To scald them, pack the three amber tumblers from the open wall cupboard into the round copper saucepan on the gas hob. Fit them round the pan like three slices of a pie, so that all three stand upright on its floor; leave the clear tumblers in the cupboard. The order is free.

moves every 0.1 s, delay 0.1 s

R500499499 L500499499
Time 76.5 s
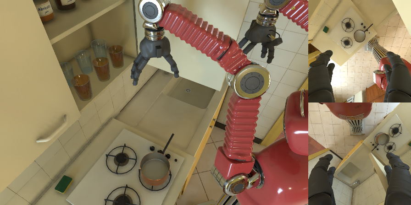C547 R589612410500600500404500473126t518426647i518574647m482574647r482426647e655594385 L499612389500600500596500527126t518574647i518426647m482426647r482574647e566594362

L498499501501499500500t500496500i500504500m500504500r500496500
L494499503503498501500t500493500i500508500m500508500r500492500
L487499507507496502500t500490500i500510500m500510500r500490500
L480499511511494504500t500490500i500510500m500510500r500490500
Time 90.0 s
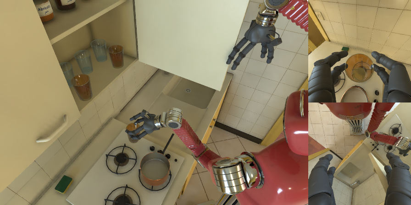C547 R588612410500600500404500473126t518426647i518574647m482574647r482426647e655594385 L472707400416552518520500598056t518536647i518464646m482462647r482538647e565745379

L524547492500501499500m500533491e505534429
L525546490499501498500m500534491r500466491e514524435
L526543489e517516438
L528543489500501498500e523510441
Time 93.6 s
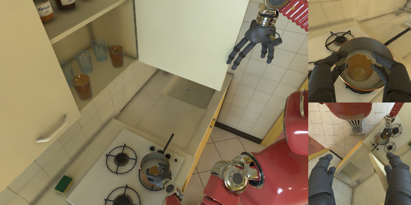C547 R589612410500600500404500473126t518426647i518574647m482574647r482426647e655594385 L500781380462555575589500545056t518536647i518464646m482462647r482538647e520715261

hold
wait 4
L500499500
hold
hold
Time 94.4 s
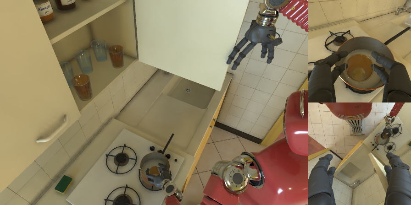C547 R589612410500600500404500473126t518426647i518574647m482574647r482426647e655594385 L500781380463555575590500545056t518536647i518464646m482462647r482538647e519715261

L500499500t500512500i500488500m500510499r500491499
Lm500484500r500516500
Lt500509500
Lm500484499r500516499
Li500499500r500504499
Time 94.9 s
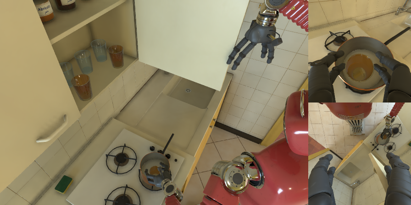C547 R589612410500600500404500473126t518426647i518574647m482574647r482426647e655594385 L500781380463555575590500545078t518547647i518454646m482453647r482548647e519715261

L499500499m500495499r500496500
Lm500499499r500493500
Lm500502499
L499500499m500504500r500497500
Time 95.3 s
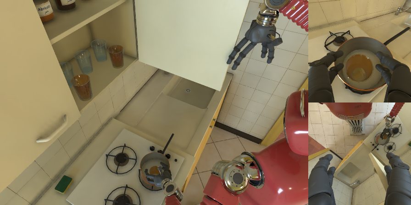C547 R589612410500600500404500473126t518426647i518574647m482574647r482426647e655594385 L500781380463555575590500544079t518547647i518452646m482451646r482550647e519715261

Lm500505501
Lm500505501
Lm500504502
L500498500t500502500i500498500m500495500r500502500
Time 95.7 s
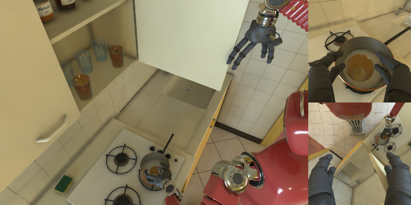C547 R589612410500600500404500473126t518426647i518574647m482574647r482426647e655594385 L499781380463555575590500545079t518547647i518452646m482456647r482547647e519715261

L500491500t500503500i500497500m500491499r500503500
L500484500500499500500m500491499
L501482501500498500500m500496499
L500484502500496500500
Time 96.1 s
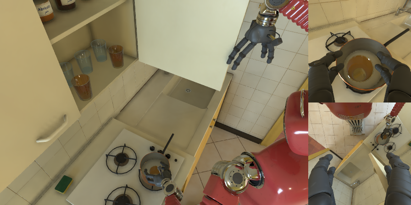C547 R589612410500600500404500473126t518426647i518574647m482574647r482426647e655594385 L499778380463555575589500545084t518550647i518450646m482450647r482549647e518713261

L501484505500491500500m500501500
L501484507500486500500
L502486508500482500500
L502488508500481501500e520541517
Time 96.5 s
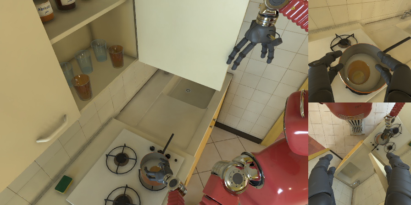C547 R589612410500600500404500473126t518426647i518574647m482574647r482426647e655594385 L499772382454555569583500556085t518550647i518450646m482449646r482550647e518715263

L502489508500481500500e523545522
L502489509500481500500e523545527
L501489509500480500500
L500488510500480500500
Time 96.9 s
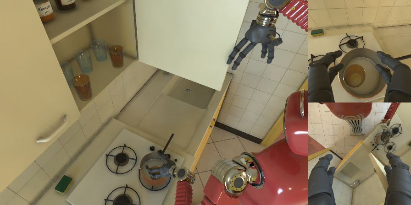C547 R589612410500600500404500473126t518426647i518574647m482574647r482426647e655594385 L500767385435555552562500578085t518550647i518450646m482450646r482550647e529738275

L495483512500481500500
L487477514499481500500
L478469517499482499500e509531562
L471462520500482498500e518531574
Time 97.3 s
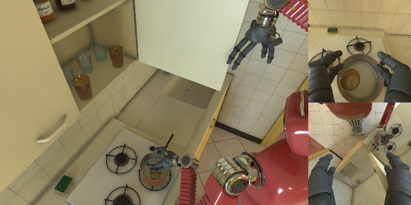C547 R589612410500600500404500473126t518426647i518574647m482574647r482426647e655594385 L497761389424555534541500591085t518550647i518450646m482450646r482550647e534749290

L468458521500482498500e524527585
L468458522500482499500e523517592
L467457522500482499500e518504595
L466458522500482499500e514492594
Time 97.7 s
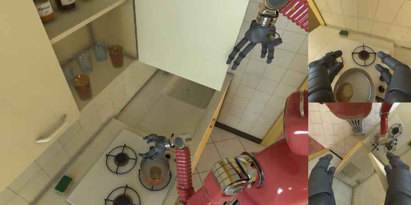C547 R589612410500600500404500473126t518426647i518574647m482574647r482426647e655594385 L484745397419558513516500599085t518550647i518450646m482450646r482550647e542760324

L466458521500482499500e510481590
L467456520500483499500e508471586
L471453514500487500500e507466575
L475450507500492501500e507464562
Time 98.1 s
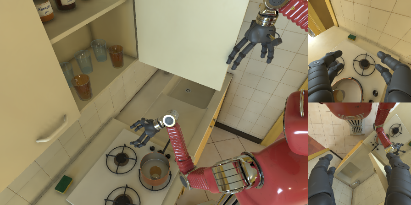C547 R588612410500600500404500473126t518426647i518574647m482574647r482426647e655594385 L470728405420560493491500600085t518550647i518450646m482450646r482550647e546753362

L480448497500497501500e507464551
L483444491500501501500e507462547
L486444487500503501500e500463539
L487444487500504501500e493461533
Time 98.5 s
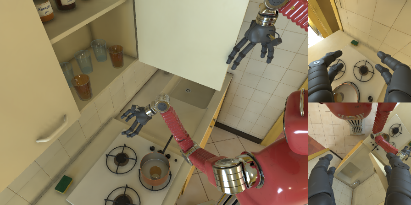C547 R589612410500600500404500473126t518426647i518574647m482574647r482426647e655594385 L461705405421561488486500599085t518550647i518450646m482450646r482550647e549733390

L487445488500504501500e488459529
L487445489500504501500e489454528
L488444491500503501500e489451526
L490442494500503501500
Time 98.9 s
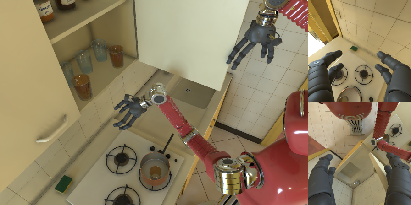C547 R588612410500600500404500473126t518426647i518574647m482574647r482426647e655594385 L456685402420560492491500600085t518550647i518450646m482450646r482550647e545719399

L491443496500503501500e487448518
L492443499e493444517
L493442501500502500500e490444512
L495443501500502500500
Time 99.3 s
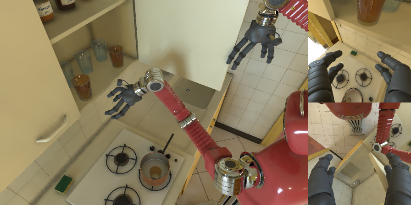C547 R588612410500600500404500473126t518426647i518574647m482574647r482426647e655594385 L451662400420560496495500600085t518550647i518450646m482450646r482550647e540697408

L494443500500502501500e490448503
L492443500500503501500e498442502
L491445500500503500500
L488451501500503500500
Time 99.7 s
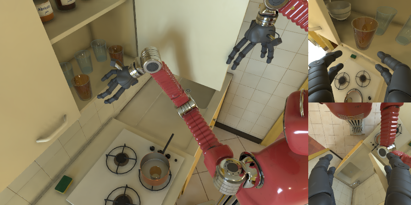C547 R588612410500600500404500473126t518426647i518574647m482574647r482426647e655594385 L448638401420560498498500600085t518550647i518450646m482450646r482550647e537673409

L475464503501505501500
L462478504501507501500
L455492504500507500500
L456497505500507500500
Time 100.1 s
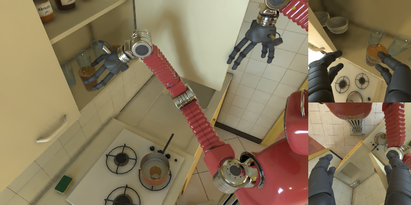C547 R589612410500600500404500473126t518426647i518574647m482574647r482426647e655594385 L439623403420560503504500600085t518550647i518450646m482450646r482550647e530656405

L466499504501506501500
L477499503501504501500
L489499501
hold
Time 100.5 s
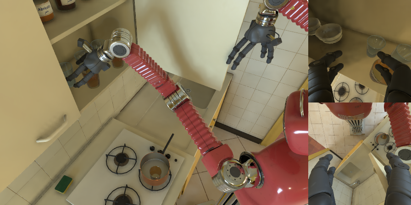C547 R588612410500600500404500473126t518426647i518574647m482574647r482426647e655594385 L424623405421560510512500599085t518550647i518450646m482450646r482550647e522651399

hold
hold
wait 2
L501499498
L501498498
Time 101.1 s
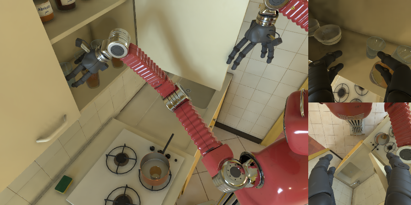C547 R589612410500600500404500473126t518426647i518574647m482574647r482426647e655594385 L423623405421560510513500599085t518550647i518450646m482450646r482550647e522651399

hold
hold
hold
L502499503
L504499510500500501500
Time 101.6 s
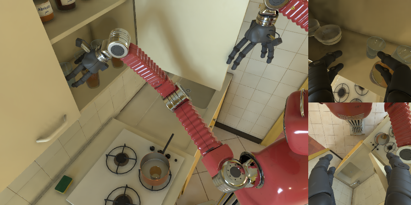C547 R589612410500600500404500473126t518426647i518574647m482574647r482426647e655594385 L423623405421560510512500599085t518550647i518450646m482450646r482550647e522651399

L507499519500500503500
L509499526500499504500
L510499529501499504500
L510499528501499504500
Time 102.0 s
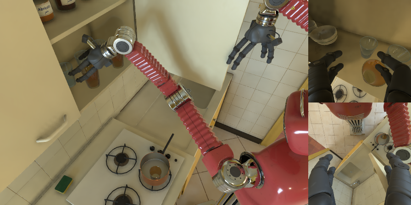C547 R589612410500600500404500473126t518426647i518574647m482574647r482426647e655594385 L427623415418556509511500599085t518550647i518450646m482450646r482550647e526653402

L508499522
L506498514500499502500
L503498506
hold
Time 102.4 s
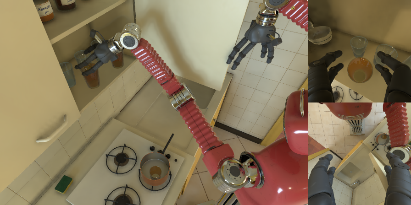C547 R589612410500600500404500473126t518426647i518574647m482574647r482426647e655594385 L429623423416553508510500599085t518550647i518450646m482450646r482550647e528655403

hold
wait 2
L500504498t500497500i500504500m500504500r500496500
L500510498t500493500i500507500m500507500r500493500
L500512499t500490500i500510500m500510500r500490500e501515503
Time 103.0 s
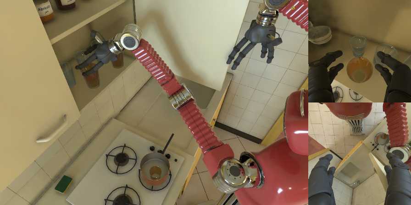C547 R589612410500600500404500473126t518426647i518574647m482574647r482426647e655594385 L429625422416554509510500599079t518547647i518453646m482453646r482547647e528656404

L500509499t500490500i500511500m500511500r500489500e500512502
Li500505500m500505500r500495500e498507500
L501500498i500505500m500505500r500501500
Li500504500m500505500r500495500
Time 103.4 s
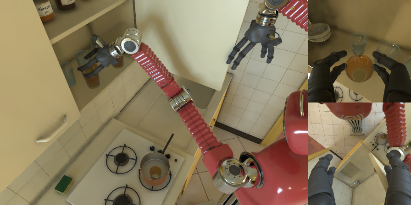C547 R589612410500600500404500473126t518426647i518574647m482574647r482426647e655594385 L429627423416553509510500599061t518538647i518461646m482460647r482541647e528660404

Lt500490498i500517497m500518497r500481497
Lt500481496i500528493m500529493r500468493
Lt500481495i500526492m500532491r500467491
Lt500508501i500488502m500503500r500496500
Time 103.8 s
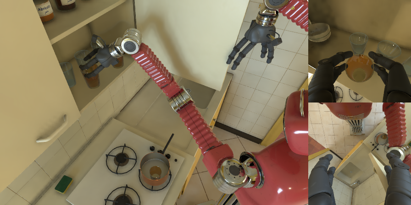C547 R589612410500600500404500473126t518426647i518574647m482574647r482426647e655594385 L429628422416554509510500599019t518521643i518486641m482462646r482539646e528660404

Lt500515503r500496500
Li500478505m500504500r500495500
Lr500493500
L500496499m500506500
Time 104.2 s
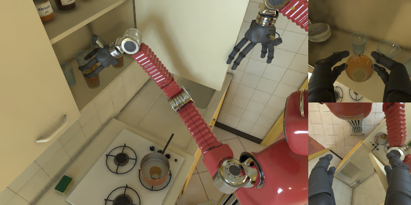C547 R589612410500600500404500473126t518426647i518574647m482574647r482426647e655594385 L429627422416554509510500599054t518535646i518466646m482460647r482540647e528660404

L501493498m500507500r500492500
L503489494500499500500m500508500r500491500
L506487489500497500500m500509499r500491499
L510488480500494501500m500510499r500490499
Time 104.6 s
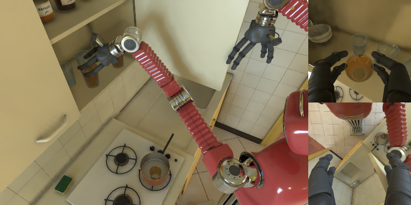C547 R588612410500600500404500473126t518426647i518574647m482574647r482426647e655594385 L430624420416554507508500600056t518536646i518464646m482460647r482539647e528657404

L514490472500491501500
L519495464500487500500m500511499r500489499
L521498458500485500500m500512498r500489498
L522504457500485500500r500488498
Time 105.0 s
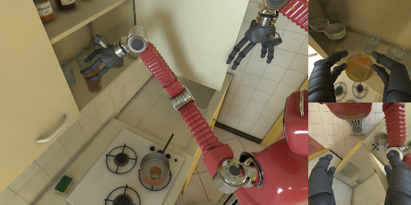C547 R589612410500600500404500473126t518426647i518574647m482574647r482426647e655594385 L437623406415553493492500600056t518536646i518464646m482460647r482539647e530660405

L522511460500487500500m500513498
L519523470500492500500m500514498r500487498
L516535479
L513546487500500500500m500515498r500486498e510548504
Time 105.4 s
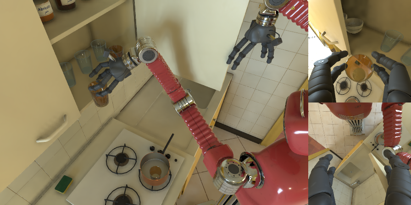C547 R589612410500600500404500473126t518426647i518574647m482574647r482426647e655594385 L444630394417553483480500598056t518536646i518464646m482460647r482539647e532668407

L511553492499503500500e513552502
L510555493499504500500m500516497r500485497
L511554493500504499500m500517497
L512554493500504499500r500484497
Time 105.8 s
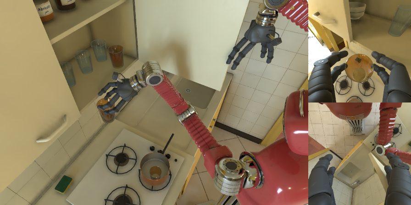C547 R588612410500600500404500473126t518426647i518574647m482574647r482426647e655594385 L449655390416552488485500599056t518536646i518464646m482461647r482539647e540694408

L512553494500504500500m500518497
L513555496500504500500r500483497
L515554498500505499500m500519497r500482497
L518553501500506499500
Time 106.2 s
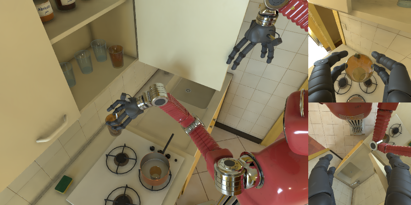C547 R588612410500600500404500473126t518426647i518574647m482574647r482426647e655594385 L453675389415552492491500600056t518536646i518464646m482461647r482539647e548709405

L520552504500508499500m500520496r500481496e528549475
L522551506500508500500e517558461
L522551507500508500500m500521496r500480496e515559453
L522552508500509499500e517554448
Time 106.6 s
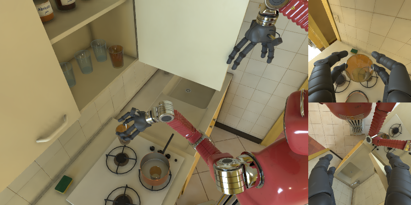C547 R589612410500600500404500473126t518426647i518574647m482574647r482426647e655594385 L462697391415552501502500600056t518536646i518464646m482461647r482539646e559729395

L522551508500509499500m500522496r500479496e518547445
L522549506500508499500e513543438
L523549504500507499500m500523495r500478496e508540431
L523547502500506500500e512531433
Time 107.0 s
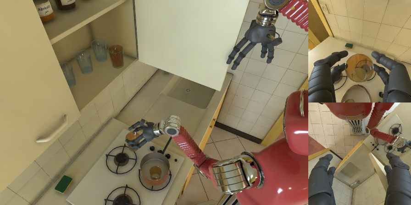C547 R589612410500600500404500473126t518426647i518574647m482574647r482426647e655594385 L472722395416553512515500599056t518536646i518464646m482461647r482539646e567754363

L522545500500505500500m500524495r500477496e516522438
L523546499500505499500e519516441
L523544498500505499500m500525495r500476496e515511442
L522542498500504499500e512507446
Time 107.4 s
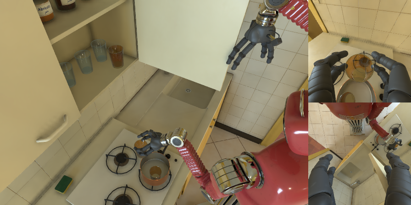C547 R589612410500600500404500473126t518426647i518574647m482574647r482426647e655594385 L480739395417553517521500598056t518536646i518464646m482461647r482539646e572761344

L519536498500504500500m500526495r500475496e513502457
L514527499r500475495e514499472
L509517499500502499500r500474495e511498485
L505507500m500527494e506499493
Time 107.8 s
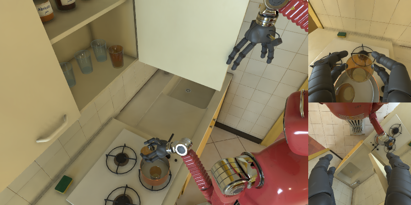C547 R589612410500600500404500473126t518426647i518574647m482574647r482426647e655594385 L488753395418553521525500597056t518536646i518464646m482462647r482539647e579762325

L502502500r500473494e502500497
Lr500472494e500501500
Lm500528494
L500498499r500471494
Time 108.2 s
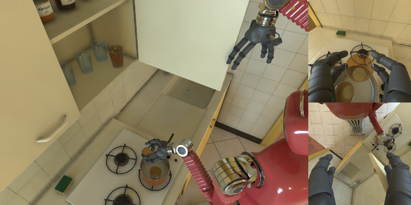C547 R588612410500600500404500473126t518426647i518574647m482574647r482426647e655594385 L488755395418554522526500597056t518536646i518464646m482462647r482539647e579762324

hold
Lm500529493r500470493
hold
L500501499m500530493r500470493
